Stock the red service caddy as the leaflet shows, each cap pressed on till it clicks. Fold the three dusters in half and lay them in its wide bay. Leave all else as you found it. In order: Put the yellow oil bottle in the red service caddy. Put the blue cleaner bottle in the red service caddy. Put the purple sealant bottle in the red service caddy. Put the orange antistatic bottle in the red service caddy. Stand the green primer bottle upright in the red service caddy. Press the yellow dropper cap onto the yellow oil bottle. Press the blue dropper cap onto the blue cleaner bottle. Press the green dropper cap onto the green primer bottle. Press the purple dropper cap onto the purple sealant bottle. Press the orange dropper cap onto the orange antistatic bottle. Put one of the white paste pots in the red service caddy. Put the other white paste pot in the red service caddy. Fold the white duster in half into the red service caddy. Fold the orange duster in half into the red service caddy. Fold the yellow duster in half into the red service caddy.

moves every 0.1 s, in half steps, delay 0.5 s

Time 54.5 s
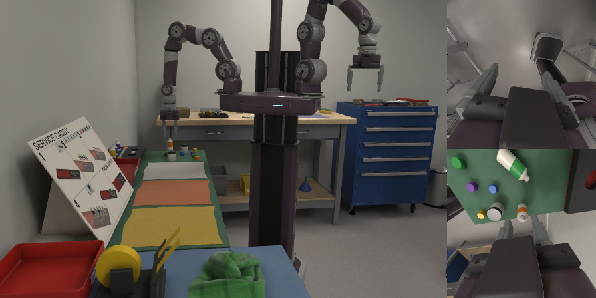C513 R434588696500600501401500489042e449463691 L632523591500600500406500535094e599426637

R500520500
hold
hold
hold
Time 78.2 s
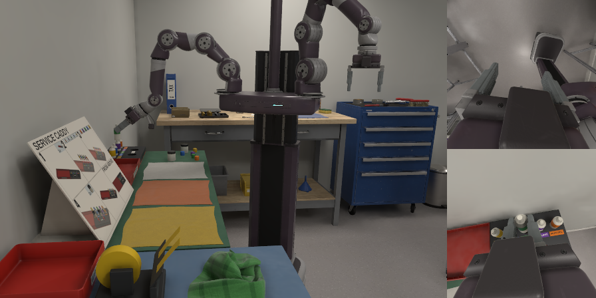C513 R374577665421562493492500600026e437476670 L632523591500600500406500535094e599427637

hold
R502498499
hold
R502500499
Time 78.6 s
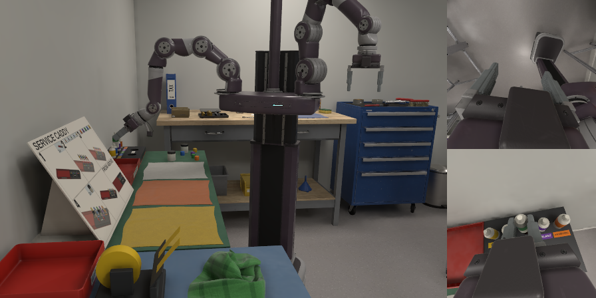C513 R373584665422562493492500600026e435481670 L632523591500600500406500535094e599427637

R503502501
R503506503
R501508504
R501508502
R500508500
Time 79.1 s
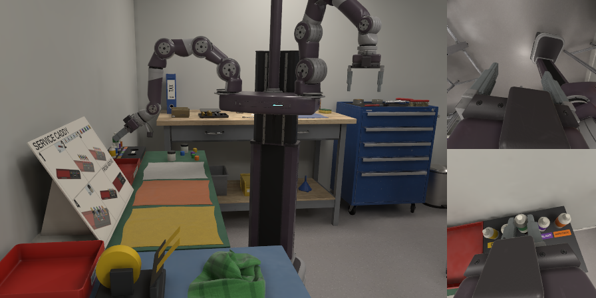C513 R374585665422562494492500600026e435481670 L632523591500600500406500535094e599427637

R502510499
R503510501
R503508501
R502508499
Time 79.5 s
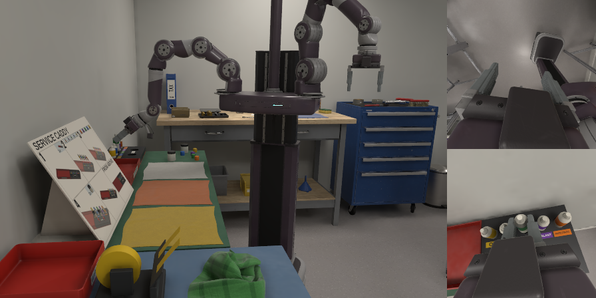C513 R374587665422562494492500600026e435483670 L632523591500600500406500535094e599427637

R502510499
R502510499
R503510501
R502508499
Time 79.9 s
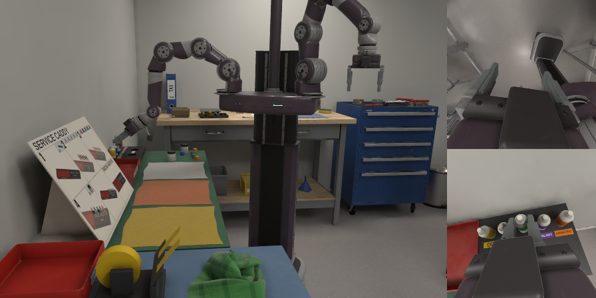C513 R374589665422562494492500600026e434486671 L632523591500600500406500535094e599427637

R502508499
R502508499
R503510501
R503510501
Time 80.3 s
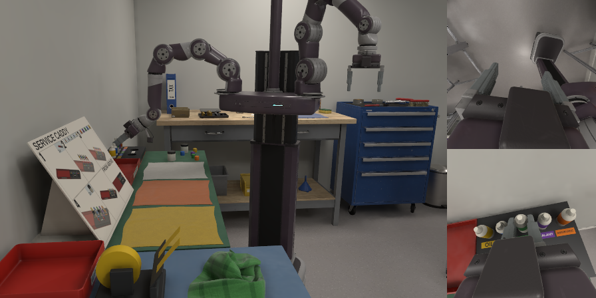C513 R373592665421562494492500600026e434488670 L632523591500600500406500535094e599427637

R502510499
R502508499
R502508499
R502498499
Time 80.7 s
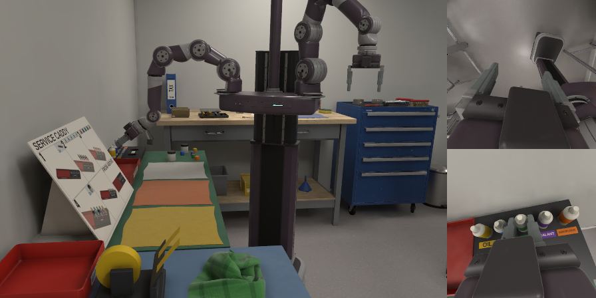C513 R373594665422562494492500600026e433490670 L632523591500600500406500535094e599427637

hold
hold
hold
hold
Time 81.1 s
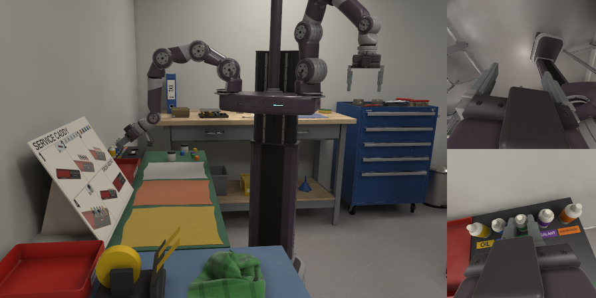C513 R374595665421561494492500600026e433492670 L633523591500600500406500535094e599427637

hold
R502498499500500500512
hold
hold
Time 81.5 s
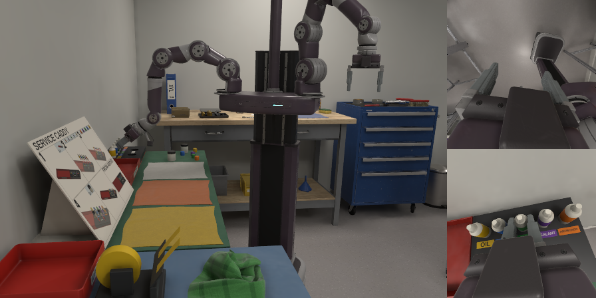C513 R373595665422562494492500600026e433492670 L632523591500600500406500535094e599427637

hold
R503494501
R505488502
R509480501
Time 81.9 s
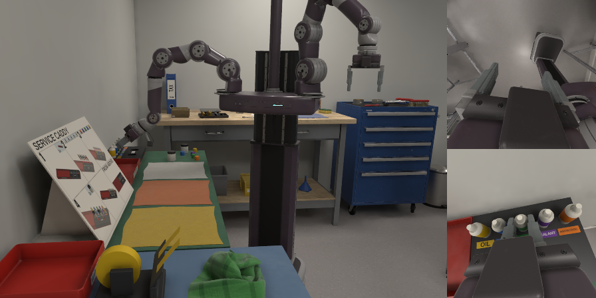C513 R374596665421562494492500600038e433492670 L632523591500600500406500535094e599427637

R511472500
R513466500
R515464501
R513464502
R513464502
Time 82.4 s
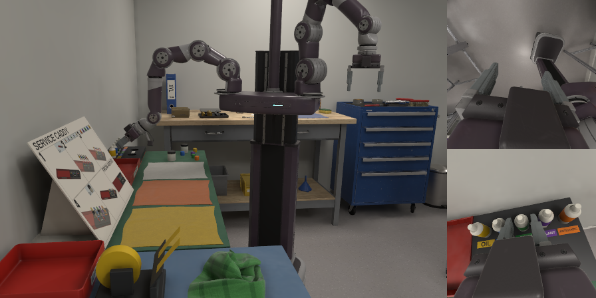C513 R374594665421562494492500600038e433490670 L632523591500600500406500535094e599427637

R511468502
R509476501
R504486501
hold
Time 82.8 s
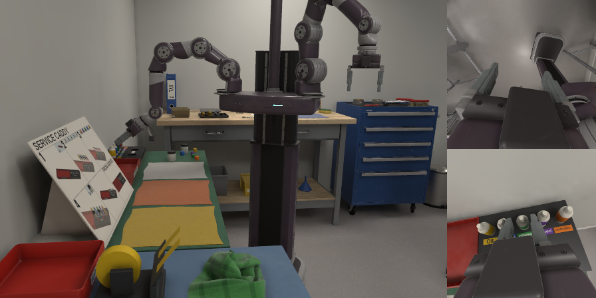C513 R377587665421562494492500600038e435483670 L632523591500600500406500535094e599427637

R502496499
hold
hold
R516492503504496499500
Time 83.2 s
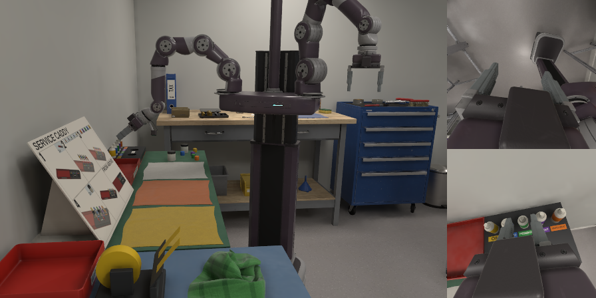C513 R378582666421562494492500600038e437478671 L632523591500600500406500535094e599427637

R532486507509492495500
R549478512514490493500
R559476515518488491500
R564478517519486489500
R564482517521482488500
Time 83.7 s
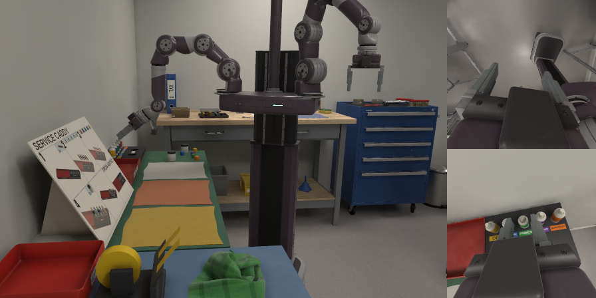C513 R379581666422562494492500600038e438477671 L632523591500600500406500535094e599427637

R560490518522480485500
R556498520524480485500
R553502523524480485500
R553502523524478485500
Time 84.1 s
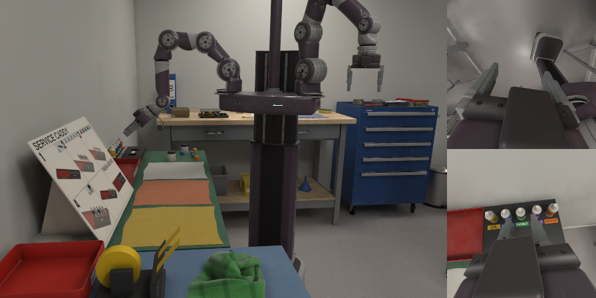C513 R389577668426567494483490598038e442469672 L632523591500600500406500535094e599427637

R553502521524478483500
R555504522524478483500
R553504523520478484500
R553504523520476484500
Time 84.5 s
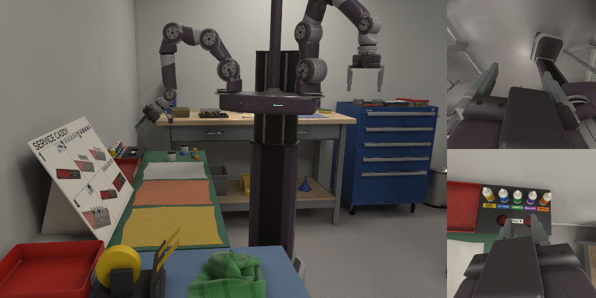C513 R401576672433574496468477592038e446463675 L632523591500600500406500535094e599427637

R551504522519476482500
R553504521517476483500
R553504523517474483500
R553506523517474481500
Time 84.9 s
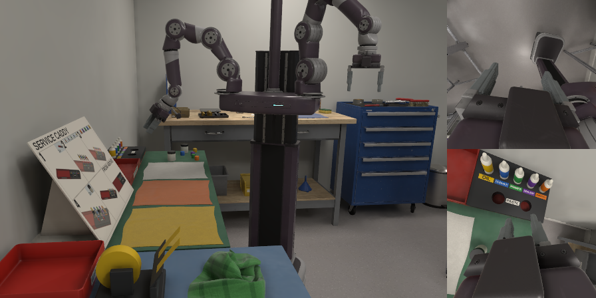C513 R412577677443582499451467581038e448459678 L632523591500600500406500535094e599427637

R551506524517474481500
R551504522515474484500
R553506521513474483500
R550508520510472481500
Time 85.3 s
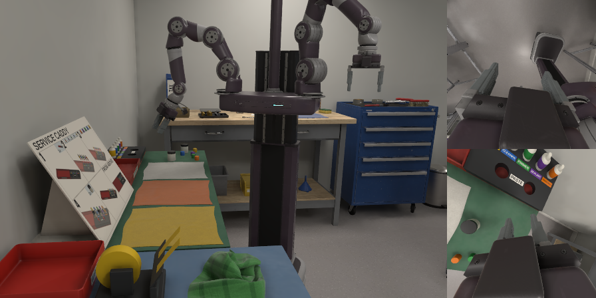C513 R423577681453588501434464566038e451457681 L632523591500600500406500535094e599427637

R551508522510472481500
R551508522510472481500
R550508520508472482500
R550508520508470482497
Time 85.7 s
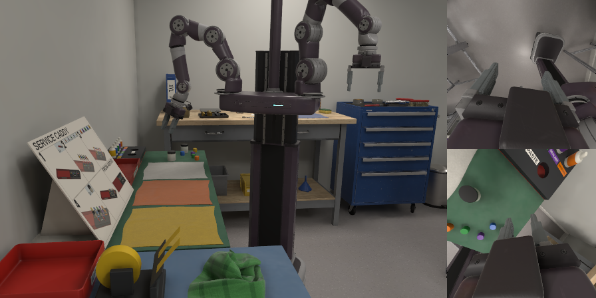C513 R434579686464593503418467547038e453455685 L632523591500600500406500535094e599427637

R550508520506472481500
R552508519501472480496
R552508519498470482500
R552510519498470482500
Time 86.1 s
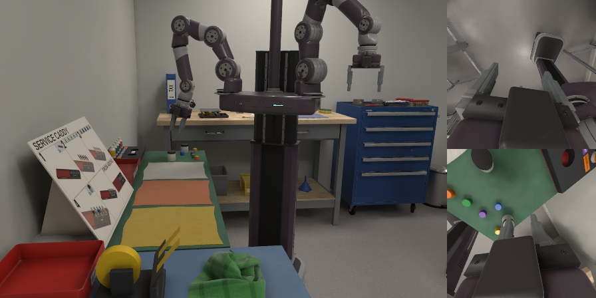C513 R444581690476597503407476527038e454455691 L633523591500600500406500535094e599427637

R545520518498474484500
R537530514500480487500
R524546508
R512554504501496497497
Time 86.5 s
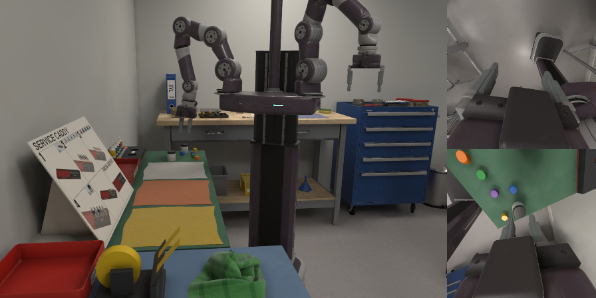C513 R455583695489599502401489506031e455456697 L633523591500600500406500535094e599427637

R507546502502500499497
R503530501
R502514499
hold
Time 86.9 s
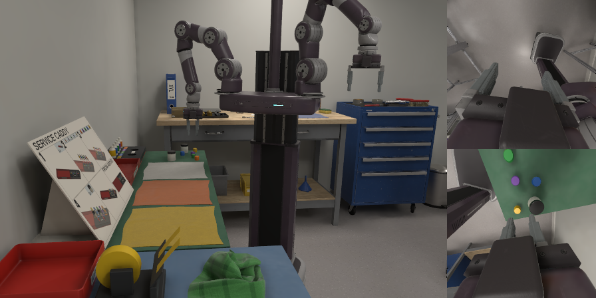C513 R463588698499600499401499489031e454463705 L633523591500600500406500535094e599427637

hold
R500498500
hold
hold
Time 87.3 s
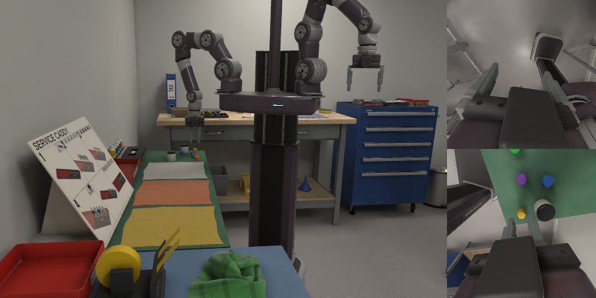C513 R465597699500600500401500489028e451471707 L632523591500600500406500535094e599427637

hold
hold
R500502500
R500506500
R500508500
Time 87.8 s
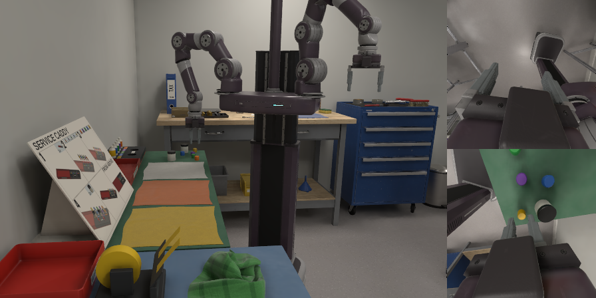C513 R465597699499600500401499489028e451471707 L633523591500600500406500535094e599427637

R500510500
R500510500
R502510499501498497500
R500510500
R500510500500500500500
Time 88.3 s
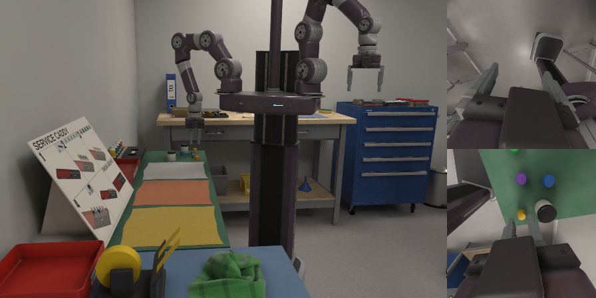C513 R465598699499600500401499489028e451473707 L633523591500600500406500535094e599427637

R502510499
R502510499
R500510500
R500510500
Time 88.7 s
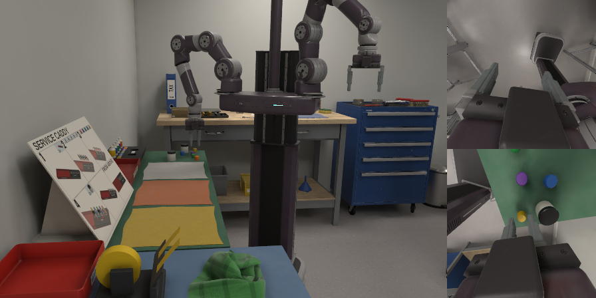C513 R465600699501600500401501488028e449475707 L633523591500600500406500535094e599427637

R501510497
R501510497
R500508500
R500510500
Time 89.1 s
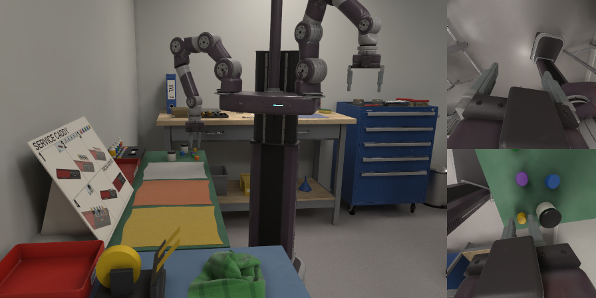C513 R465603699500600500401500489028e449478708 L633523591500600500406500535094e599427637

R502510499
R501508497
R500504500
R500502500
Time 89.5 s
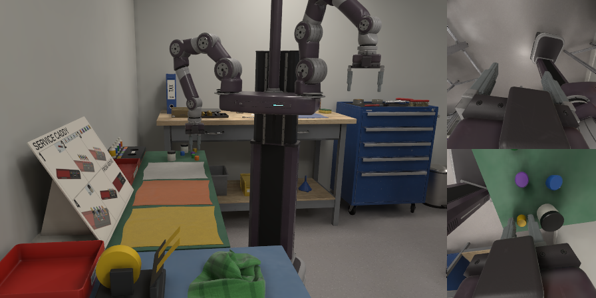C513 R465605699500600500401500489028e448480708 L632523591500600500406500535094e599427637

hold
hold
hold
R499498498500500500472
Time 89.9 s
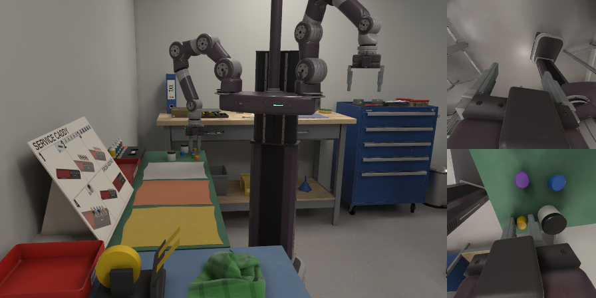C513 R465607699500600500401500489028e448482709 L632523591500600500406500535094e599427637

hold
hold
hold
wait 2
R502484499
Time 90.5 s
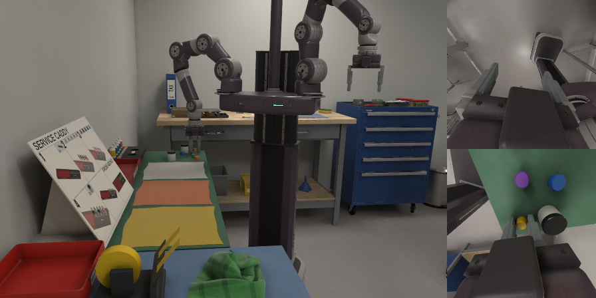C513 R465607699500600500401500489020e448482709 L633523591500600500406500535094e599427637

R502464499e504466499 Le500502500
R500444500
R499434498
R493434492
R484444485500500500500
R468458476
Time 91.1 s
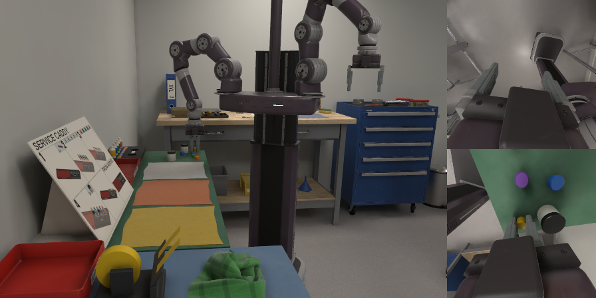C513 R465604699500600500401500489020e448479708 L632523591500600500406500535094e599427637

R457472469
R446480462500500500500
R441484460
R441486460
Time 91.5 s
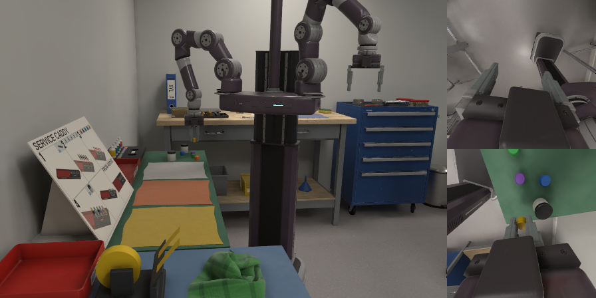C513 R463591698500600500401500489020e452465703 L633523591500600500406500535094e599427638

R441488460
R439486461
R441486462e478490463 Le500502500
R450488467
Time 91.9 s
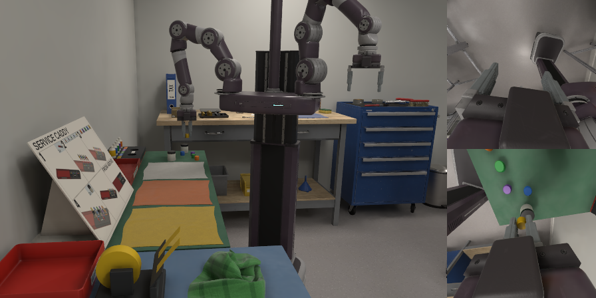C513 R452586691500600501401500489020e450459691 L632523591500600500406500535094e599427638

R459492475
R466492476
R461488474
R452486467
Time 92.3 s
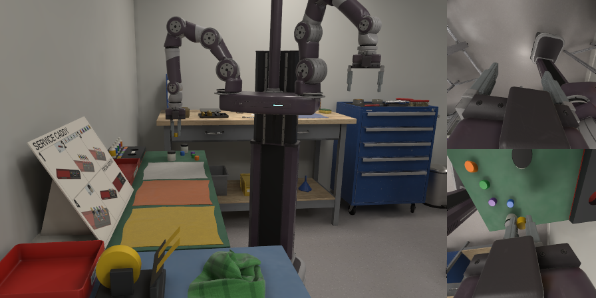C513 R440583682500600500401500489020e447456682 L633523591500600500406500535094e599427638

R443486461
R440488458
R440486458
R441486460
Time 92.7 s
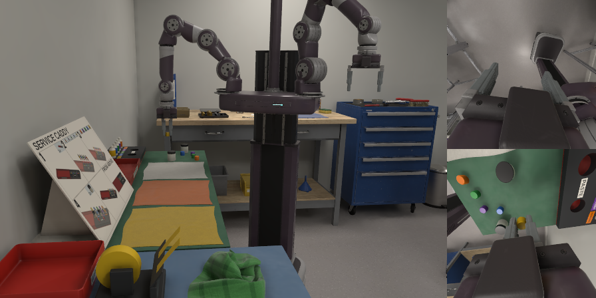C513 R431582677500600500401500489020e445456677 L632523591500600500406500535094e599427638

R439486461
R441488460
R441490460
R440494458
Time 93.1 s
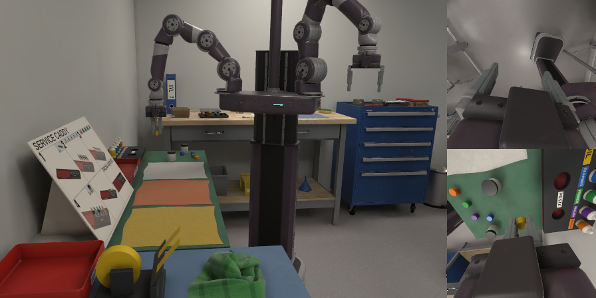C513 R419579669500600500401500489020e444457671 L632523591500600500406500535094e599427638

R440498458
R438498459
R439498461
R441500460
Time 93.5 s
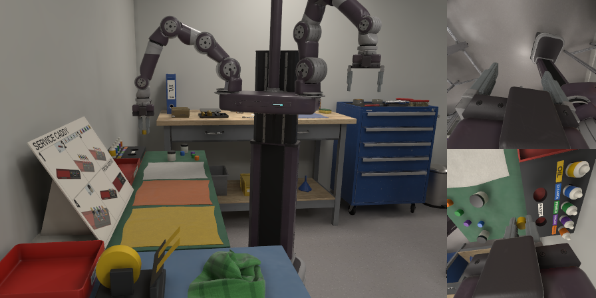C513 R406577660500600500401500489020e442460666 L632523591500600500406500535094e599427638

R440500458
R441500460
R446508464
R461524474
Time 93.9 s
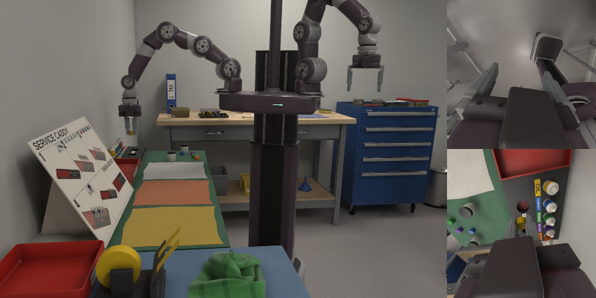C513 R393577652500600500401500489020e438467661 L632523591500600500406500535094e599427638

R476532486
R492530495501500502500
R500520500
hold
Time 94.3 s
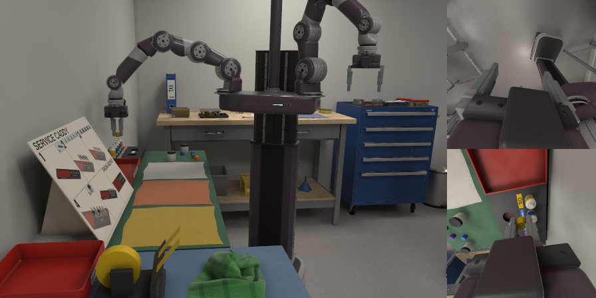C513 R381578643501600500401501489020e433477657 L632523591500600500406500535094e599427638

R503500501
hold
hold
hold
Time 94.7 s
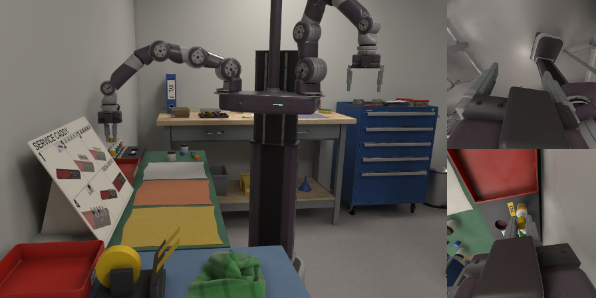C513 R377584641500600501401500489020e431485656 L632523591500600500406500535094e599427638

hold
R503496501
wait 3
R503498501
R503500501
R503502501
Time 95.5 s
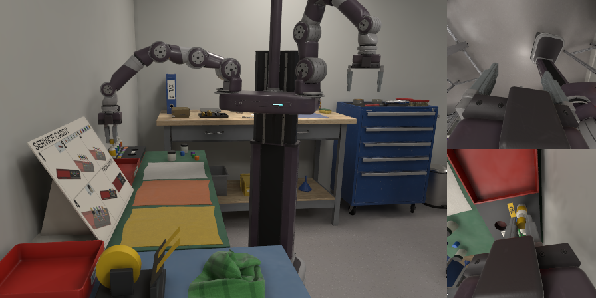C513 R377584641500600501401500489020e431485656 L632523591500600500406500535094e599427638

R501504502
R501504502498500501500
R501504502
R503504501
R503504501
R503504501
R503504501
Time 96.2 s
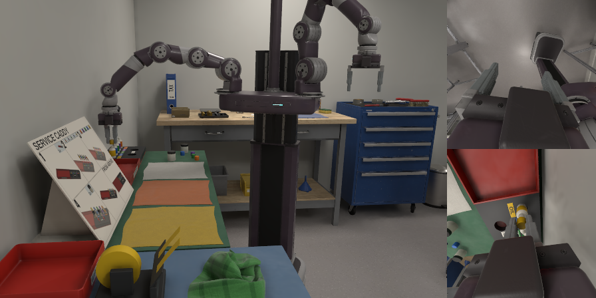C513 R377585641500600501401500489020e431486656 L632523591500600500406500535094e599427638

R503504501
R503504501
R502504499
R502504499
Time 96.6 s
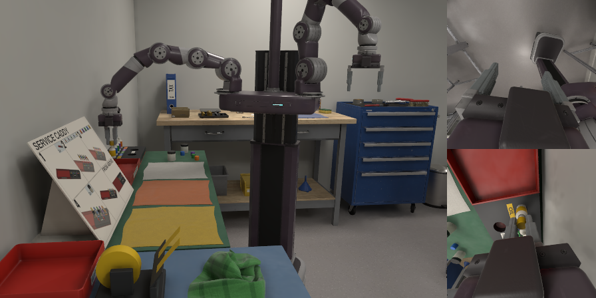C513 R377586642500600500401500489020e431487656 L632523591500600500406500535094e599427638

R503504501
R503504501
R503504501
R502504499
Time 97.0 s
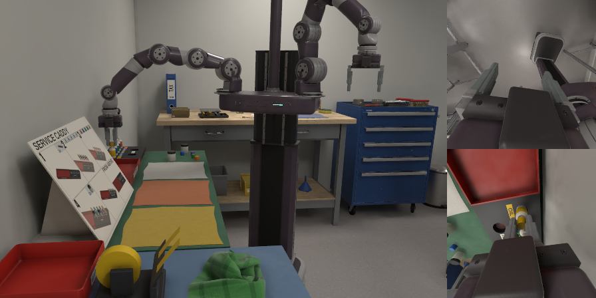C513 R377588642500600500401500489020e431488656 L632523591500600500406500535094e599427638

R503504501
hold
R502498499
hold
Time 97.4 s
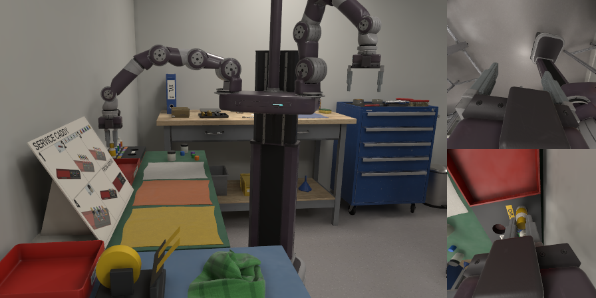C513 R377589642500600500401500489020e430489656 L632523591500600500406500535094e599427638

hold
hold
R503498501
hold
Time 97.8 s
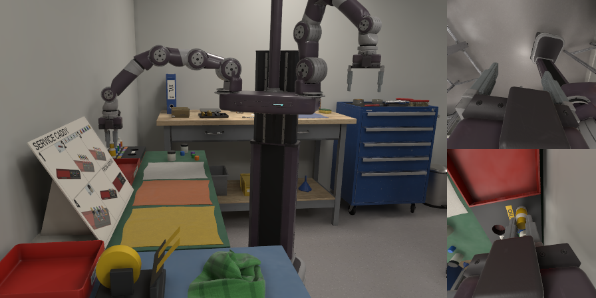C513 R377589642499600500401499489020e430489656 L633523591500600500406500535094e599427638

R503500501
R503506501
R503512501
R503516501
R503518501
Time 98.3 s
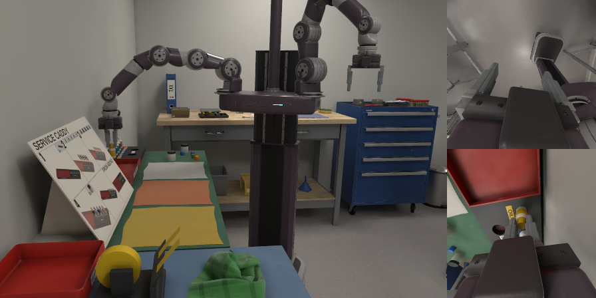C513 R377589641500600500401500489020e430489656 L632523591500600500406500535094e599427638

R503520501
hold
R503522501
R503522501
hold
